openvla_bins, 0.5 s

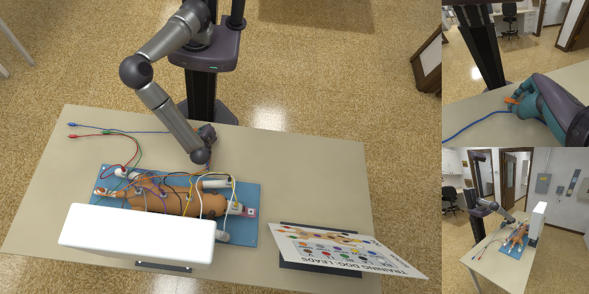R -100 -68 1213, -48 -6 88, 70 -62 34, 0, tips 17 35 124, 17 58 126, 7 43 67, -10 40 59, -21 39 53. Base. Camera 1079, 5 -44 -90

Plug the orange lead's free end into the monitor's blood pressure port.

130 111 84 129 123 118 0 128 120 132 126 135 131 128 129 126 127 129 126 128 129 127 128 128 128
